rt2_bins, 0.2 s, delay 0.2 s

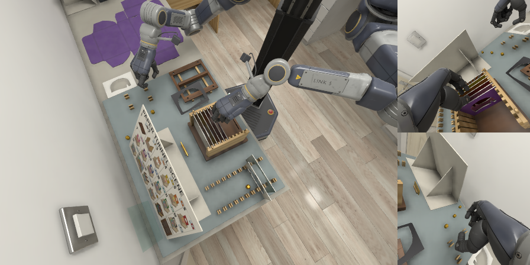R 468 -401 177, 14 3 -99, 99 -1 14, 22, tips 16 21 106, 17 73 107, 6 43 74, -10 40 66, -21 39 60. L 482 -83 201, 13 -10 -99, -79 59 -17, 8, tips 14 -35 124, 24 -58 125, 4 -58 125, -10 -42 57, -22 -41 51. Base. Camera 760 -16 813, -29 -16 -94, -47 88 -1

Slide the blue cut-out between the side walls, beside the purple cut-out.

0 136 89 108 132 131 107 195 128 128 128 128 128 128 128 128 128 128 128 128 128 128 128 128 128 128 128 128 128 225 128 128 128 128 128 128 128 128 128 128 128 130 129 129 131 128 128 128
